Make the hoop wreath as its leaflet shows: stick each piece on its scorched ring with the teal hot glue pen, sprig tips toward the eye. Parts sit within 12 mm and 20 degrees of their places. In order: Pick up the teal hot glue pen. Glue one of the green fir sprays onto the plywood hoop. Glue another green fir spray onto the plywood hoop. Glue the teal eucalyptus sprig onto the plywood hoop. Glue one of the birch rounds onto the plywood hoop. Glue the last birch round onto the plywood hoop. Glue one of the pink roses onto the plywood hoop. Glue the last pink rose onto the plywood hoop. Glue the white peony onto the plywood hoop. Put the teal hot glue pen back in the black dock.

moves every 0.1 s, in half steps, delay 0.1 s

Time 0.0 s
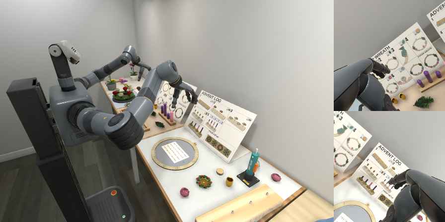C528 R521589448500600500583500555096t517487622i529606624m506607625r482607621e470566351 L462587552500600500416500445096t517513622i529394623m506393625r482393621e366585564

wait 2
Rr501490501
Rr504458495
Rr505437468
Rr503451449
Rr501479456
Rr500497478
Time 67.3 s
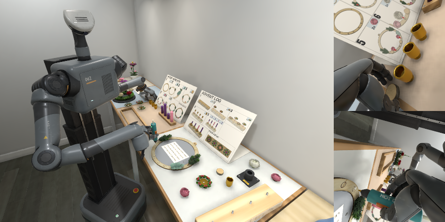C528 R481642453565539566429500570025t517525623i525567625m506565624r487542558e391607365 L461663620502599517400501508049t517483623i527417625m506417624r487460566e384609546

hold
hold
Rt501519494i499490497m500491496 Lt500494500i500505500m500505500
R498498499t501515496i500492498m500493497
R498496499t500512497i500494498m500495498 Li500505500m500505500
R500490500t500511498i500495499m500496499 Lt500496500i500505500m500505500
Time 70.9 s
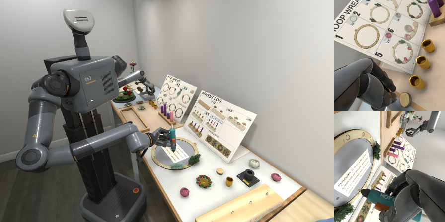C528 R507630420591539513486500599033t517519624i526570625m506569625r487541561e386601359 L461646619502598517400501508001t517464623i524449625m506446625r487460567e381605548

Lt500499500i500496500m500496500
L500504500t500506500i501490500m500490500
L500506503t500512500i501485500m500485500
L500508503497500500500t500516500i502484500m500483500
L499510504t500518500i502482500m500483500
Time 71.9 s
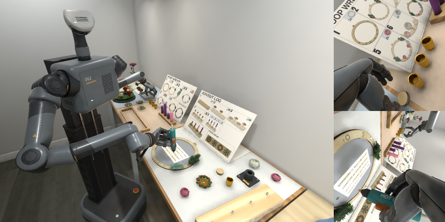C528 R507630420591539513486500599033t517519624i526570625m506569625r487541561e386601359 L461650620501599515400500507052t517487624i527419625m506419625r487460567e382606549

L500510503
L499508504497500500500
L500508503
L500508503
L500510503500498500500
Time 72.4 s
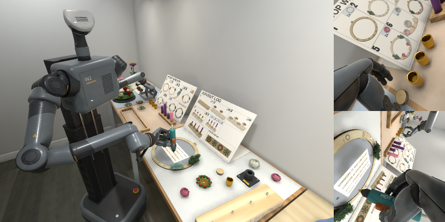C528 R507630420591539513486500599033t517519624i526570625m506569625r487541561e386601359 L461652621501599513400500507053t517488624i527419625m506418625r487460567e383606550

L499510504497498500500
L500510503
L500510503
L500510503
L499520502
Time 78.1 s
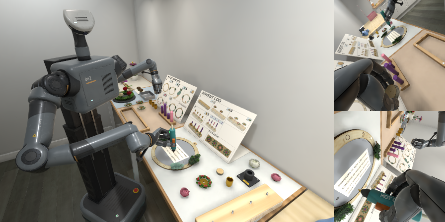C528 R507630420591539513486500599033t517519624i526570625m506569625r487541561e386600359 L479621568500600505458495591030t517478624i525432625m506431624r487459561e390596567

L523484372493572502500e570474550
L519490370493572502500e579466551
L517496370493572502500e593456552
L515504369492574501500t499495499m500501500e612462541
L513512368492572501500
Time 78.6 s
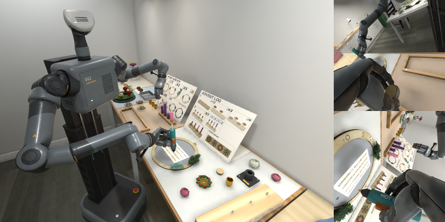C528 R507630420591539513486500599033t517519624i526570625m506569625r487541561e386601359 L485618533499600501524500597030t518478624i525432625m506431624r487459561e410589580

L511516368491570498500
L507522370491570498500
L504530374492570497500
L503536375492568497500e637514443
L499544377491566496500e621538418
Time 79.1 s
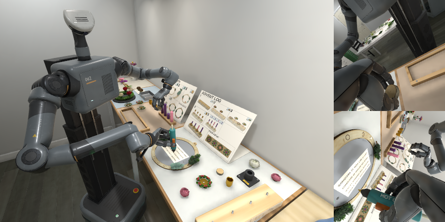C528 R507630420591539513486500599033t517519624i526570625m506569625r487541561e386601359 L486624499498600496579504562029t517477624i525432625m506431625r487459561e447585579

L496550378491564496500e604552400
L494558381492562494500e595536396
L490564386492560494500e580528392
L486572395492556494500e563528392
L484580404494550495500e549520397
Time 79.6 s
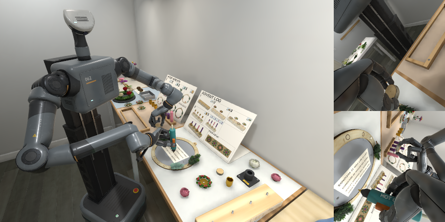C528 R507630420591539513486500599033t517519624i526570625m506569625r487541561e386600359 L485639467497600491600503508029t517477624i525432625m506431625r487459561e474595553

L486584425494538495500e530518415
L490582450496526495500e508522439
L494568475498514496500
L498546493
L499524502
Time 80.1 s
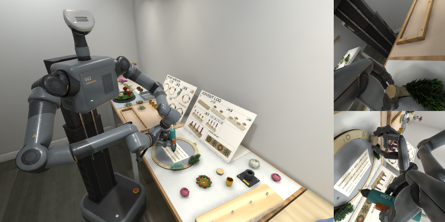C528 R507630420591539513486500599033t517519624i526570625m506569625r487541561e386600359 L482659452498599490598500481029t517477624i525432625m506431625r487459561e481601533

L500508500
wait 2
Lt501498500i500502500m500501500
Lt500501500i500501500m500501500
Li500499500m500499500
Lt500502500i500498500m500498500
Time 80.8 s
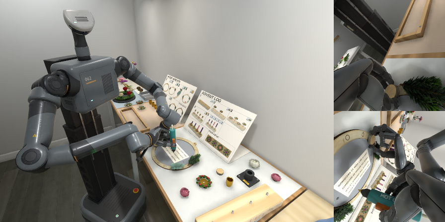C528 R507630420591539513486500599033t517519624i526570625m506569625r487541561e386600359 L482661453498599489598500481030t517478624i525432625m506431625r487459561e480602533

Lt500502500i500497500m500497500
Lt500503500i500497500m500497500
Lt500507500i501491500m500492500r500501502
Lt500510500i501488500m500489500r500501504
Lt500507500i501491500r500501504
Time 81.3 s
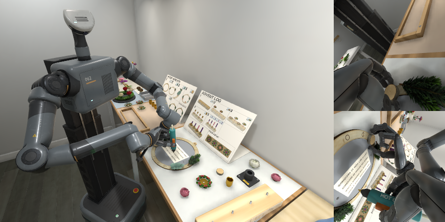C528 R507630420591539513486500599033t517519624i526570625m506569625r487541561e386600359 L482661453498599489598500481044t517484624i526424625m506424625r487459563e480602532

Lr500500503
hold
hold
L500490500
L500474500
L500470500
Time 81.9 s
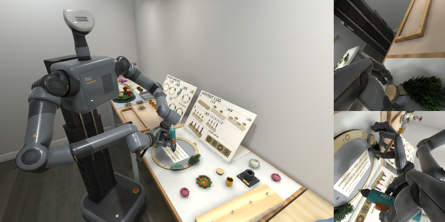C528 R507630420591539513486500599033t517519624i526570625m506569625r487541561e386600359 L482660452498599489598500481055t517489624i527417625m506417625r487459566e481602533

hold
L499496502
hold
hold
R500494500 L500496500
R500482500e500484500 L500484500e499484502
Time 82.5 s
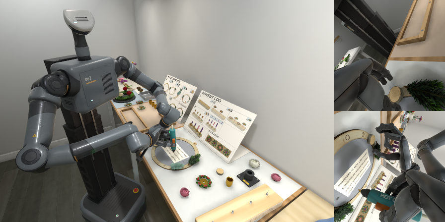C528 R507630420591539513486500599033t517519624i526570625m506569625r487541561e386600359 L482656453498599489598500481055t517489624i527417625m506417625r487459566e481601533

R500464500e500466500 L500466500e499466502
R499452502e498454499 L499452502e500454503
R497448500e500454497 L499448502e500454503
R497450500e500456497 L500452500e502456501
R500456500e500460500 L500458500e500460500
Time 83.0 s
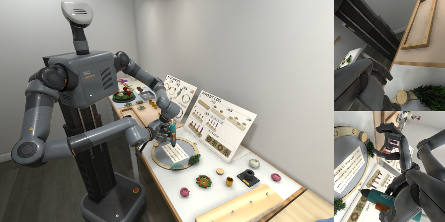C528 R507621420591539513486500599033t517519624i526570625m506569625r487541561e386592358 L482647453498599489598500481055t517489624i527417625m506417625r487459566e481592533

R500466500e500462503 L500466500e498462499
R500482500e500472503 L500482500e498472499
Rt501508499
hold
hold
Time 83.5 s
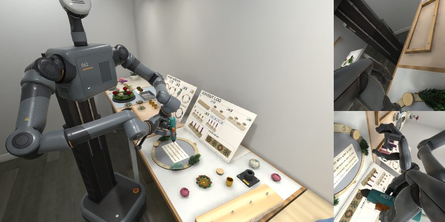C528 R507614420591539513486500599033t517519624i526570625m506569625r487541561e386584359 L482640453498599489598500481055t517489624i527417625m506417625r487459566e481584533

hold
hold
B500500494
B500500482
B500500466
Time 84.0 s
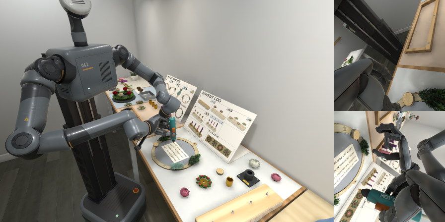C528 R507614419591539512487500599033t517519624i526570625m506568625r487541561e386584359 L482640452498599489598500480055t517489624i527417625m506417625r487459566e481584533

R498500496 L498500496 B500500452
L496498495500500500500 B500500441
L498498496 B500500433
R497498498 B500500428
B500500425
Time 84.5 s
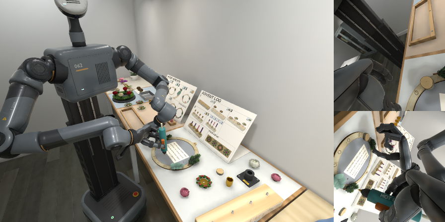C528 R493614395592539494507500600033t517519624i526570625m506568625r487541561e365584360 L476640432496599490592500461055t517489624i527417625m506417625r487459566e491584515

B500500426
B500500430
B500500439
B500500448
B500500461
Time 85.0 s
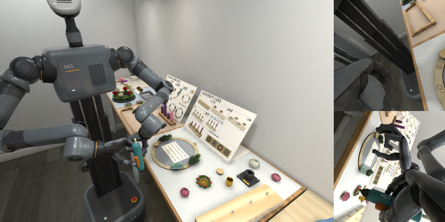C528 R470614370587539471532500595033t517519624i526570625m506568625r487541561e336584369 L462640411493599491579500439055t517489624i527417625m506417625r487459566e498584486

R502498504 B500500476
B501500491
R505500504 L502500504 B506500499
B515500501
B525500501
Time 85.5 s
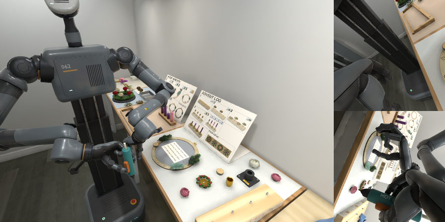C528 R464613365585539466537500593033t517519624i526570625m506568625r487541561e328584373 L459640406493599491575500434055t517489624i527417625m506417625r487459566e499584476

B535500500
B545500499
B553500499
B558500499
B562500500
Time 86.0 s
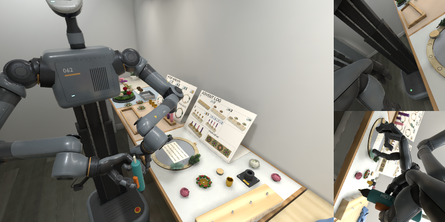C528 R477614346585539466537500593033t517519624i526570625m506568625r487541561e340584356 L471640387493599491575500434055t517489624i527417625m506417625r487459566e510584459

B565500500
B567500500
B566500500
B563500500
B558500500
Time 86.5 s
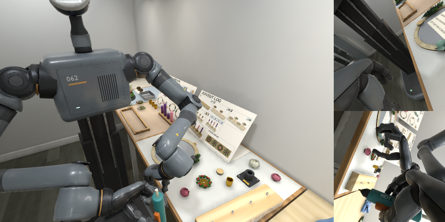C528 R497614316585539466537500593033t517519624i526570625m506568625r487541561e359584327 L491640357493599492575500434055t517489624i527417625m506417625r487459566e529584430

B552500500
B545500500
B536500500
B526500500
B516500500
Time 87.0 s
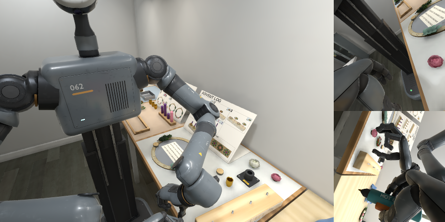C528 R510614295585539466537500593033t517519624i526570625m506568625r487541561e373584305 L505640336492599492575500434055t517489624i527417625m506417625r487459566e543584408

B506500501
B500500510
B499500524
Rt499508499 B499500540
R504500501 B500500553
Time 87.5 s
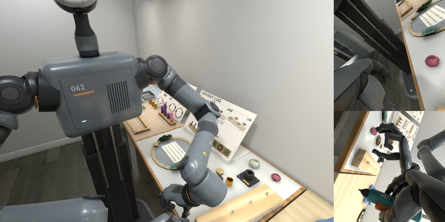C528 R515614297587539469533500594033t517519624i526570625m506568625r487541561e378584300 L508640338493599491578500437055t517489624i527417625m506417625r487459566e545584408

R507502500 L507502500 B500500562
B500500569
R499498504 B500500573
B500500576
R499498502 B500500575
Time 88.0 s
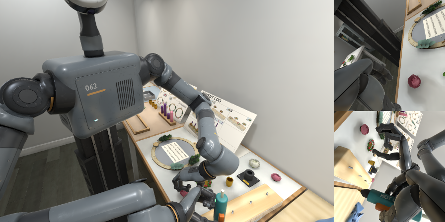C528 R539614321592539491510500600033t516519624i526570625m506568625r487541561e403584291 L522640358495599490591500458055t517489624i527417625m506417625r487459566e541584434

L499500502 B500500570
B500500561
B500500550
R497498498 B500500538
L498498496 B500500524
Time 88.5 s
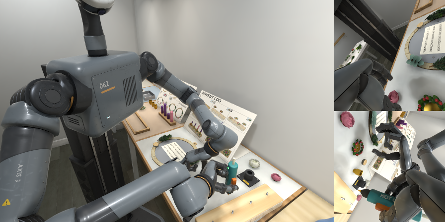C528 R555614348591539512487500599033t516519624i526570625m506568625r487541561e431584287 L529640380498599489598500480055t517489624i527417625m506417625r487459566e530584459

B500500510
R496500495
hold
Rt501509499 L498500499
hold
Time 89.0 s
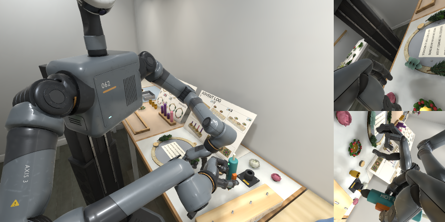C528 R556614350591539515484500599033t516519624i526570625m506568625r487541561e436584287 L530640383498599489599500483055t517489624i527417625m506417625r487459566e527584463

R500498503
hold
hold
hold
R488492509499496502500 L517506508502490501500
R477488520498492503500 L538512519503476502500
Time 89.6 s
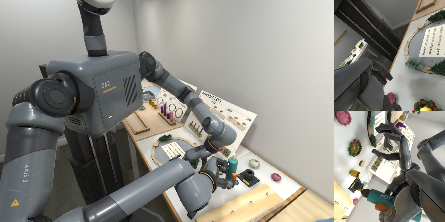C528 R556614351591539515484500599033t516519624i526570625m506568625r487541561e435584287 L530640382498599489599500483055t517489624i527417625m506417625r487459566e527584463

R464494535498488506500 L565518531506462502500
R451506546498484506500 L584522538509452502500
R437516558497478508500 L601524545509440502500
R428522566497474508500 L609524548509434502500
R425524571498472506500 L603522546507440500500
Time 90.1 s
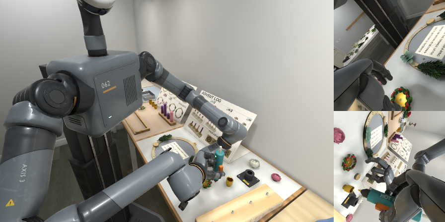C528 R544614361586544525471501596033t516519624i526570625m506568625r487541561e433583285 L548645391499600495598502521055t517489624i527417625m506417625r487459566e527583467

R422526572500470507500 L586522539507450498500
R421526573499468504500 L556528525505466496500
R421526573500468503500 L530534513504482498500
R421524573502470501500 L512524504501494498500
R421524573502470501500
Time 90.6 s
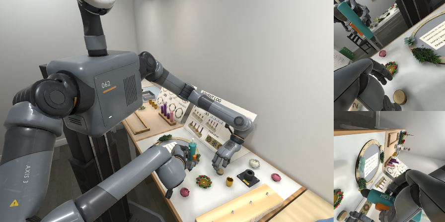C528 R523622381574548547446501584033t516519624i526570625m506568625r487541561e431585287 L568653400499600500582500557056t517489624i527417625m506417625r487459566e527582467

R419522575503470500500
R419522575504470498500
R421522573505470496500
R426522569506472495500
R433526563506474495500
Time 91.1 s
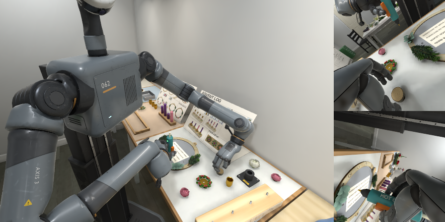C528 R501628402559545567425500566033t516519624i526570625m506568625r487541561e431591292 L568654400500600500582500557056t517489624i527417625m506417625r487459566e527582467

R442530554506478495500
R457536538505484496500
R472542524504490498500
R487542510501496498500
R496536502
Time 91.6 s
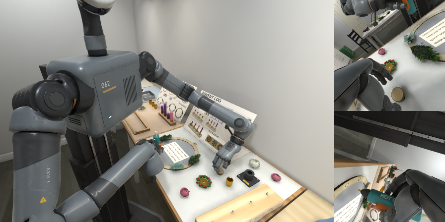C528 R487637415548539578415500552033t516519624i526570625m506568625r487541561e431596299 L568654400500600500582500557056t517489624i527417625m506417625r487459566e527582467

R498522499
hold
hold
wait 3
R501498498
hold
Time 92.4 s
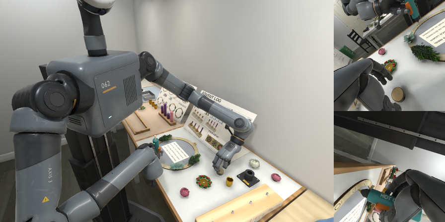C528 R487642415548539579415500552033t516519624i526570625m506568625r487541561e431598300 L568654399500600500582500557056t517489624i527417625m506417625r487459566e527582467

hold
hold
R502500504 L497518498
R502500507 L495536494500498500500
R501500506 L495542496
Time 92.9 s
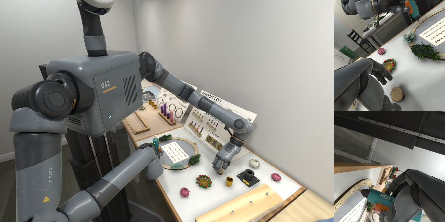C528 R487642415548539578415500552033t516519624i526570625m506568625r487541561e431598300 L568656399500600500582500557056t517489624i527417625m506417625r487459566e527583467

R500500503 L498534499
L500520500
hold
hold
hold
Rt502515498i500493499m500493498r500500501
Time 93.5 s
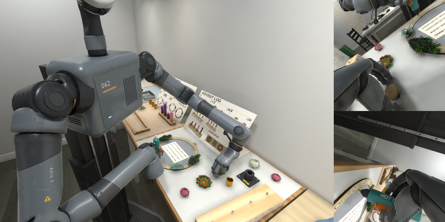C528 R487642416548539578415500552033t516519624i526570625m506568625r487541561e432598301 L567662399500600500581500558056t517489624i527417625m506417625r487459566e526585464

Rt503524495i499489498m500489496r500501500
Rt504531491i499485496m500485494r500501498
Rt503529491
Ri499485496r500501497
Rt502525492m500487495
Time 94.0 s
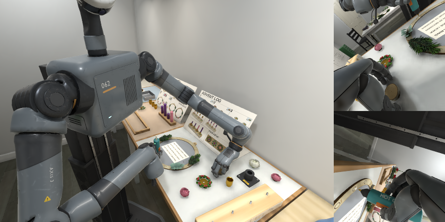C528 R487642416548539578415500552025t518525623i525568625m506565624r487542559e432598301 L567662399500600500581500558056t517489624i527417625m506417625r487459566e526585464

hold
hold
R500498500t501523493i499488497m500489496r500500499 Lt500496500i500503500m500503500
R500496500t501517496i500491498m500492497 Lt500494500i500505500m500505500
R500494500t500513497i500493499m500493498 Lm500505500
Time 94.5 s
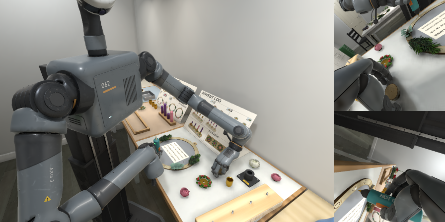C528 R487642416548539578415500552025t517525624i525567625m506565625r486543557e432598301 L567662399500600500581500558052t517487624i527419625m506419625r487459566e526585464

R498492499t500511498i500494499m500494498 Lt500496500i500505500m500506500
R499480494t500510498i500494499m500495498 Lt500496500i500505500m500506500
R500468487t500510498i500495499m500495498 Lt500496500i499506500m500506500
R509466474499504502500t500510498m500495498 Lt500496500i499506500m500506500
R523474460499510502500t501510498i500496499m500496498r500500501 Lt500496500i499506500m500506500
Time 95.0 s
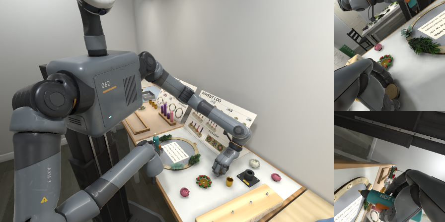C528 R488637414548539578415500552031t517520624i525569625m506567625r486543557e431597299 L567662399500600500581500558036t517481624i526428625m506428625r487459566e526585464

R540484440499516502500r500499502 Lt500495500i499506500m500506500
R549490424499520502500t500510499 Lt500500499i500501500m500503500
R557494413499524502500t500509499r500499502e481468466 Lt501495499i500502499m500502499r500500499
R561494408500524500500 L500496500r500500498
R562492407500524500500 L500478500t500494499i500503499m500502499r500500497
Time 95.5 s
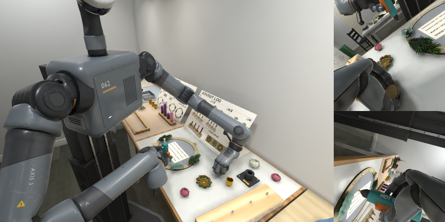C528 R500633395560541568425500567033t516519624i526569625m506568625r487542559e427590291 L567662399500600500581500558031t517479624i525431625m506432625r487459566e526585464

R561492408500526500500r500500501 L500460500r500500497
R555492416500524497500 L499450502
R547492427502520497500r500500501 L499450502
R536492445502514497500 L500468500
R526494462501510498500
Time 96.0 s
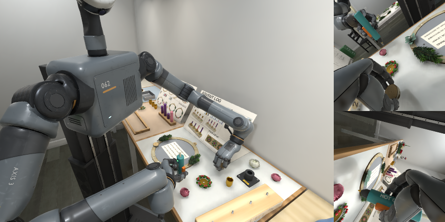C528 R515631372573540555440500580033t516519624i526569625m506568625r487542560e422585286 L567651399500600500581500558030t516479623i525431625m506432625r487459562e527583468

R513498480501506498500
R505498494 L500500500r500499499
hold
hold
hold
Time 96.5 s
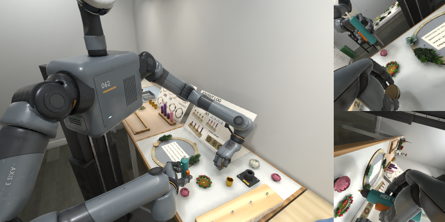C528 R518630368576539553443500582033t516519624i526569625m506568625r487542560e421584286 L567651399500600500581500558030t516479623i525431625m506432625r487459562e527582468

hold
L485490504500502500500
L464480508500506500500
L436478515500508500500
L413486520500512500500e470492557
L396492522500514500500
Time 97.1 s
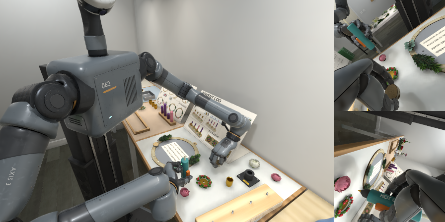C528 R518630368576539553443500582033t516519624i526569625m506568625r487542560e421584286 L560648400500600500583500555030t516479623i525431625m506432625r487458562e524582474

L388496524499514502500
L385500524500516503500
L385502524502516501500
L385506524502516501500
L382506524499516502500
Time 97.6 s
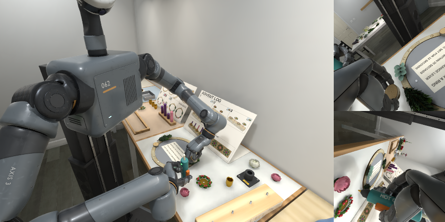C528 R518630368576539553443500582033t516519624i526569625m506568625r487542560e421584286 L531647407501600500590499543030t516479623i525431625m506432625r487458562e513579490

L385508524499516502500
L385512524500516503500
L390518523502514501500
L399524522502512501500
L424534515499510502500
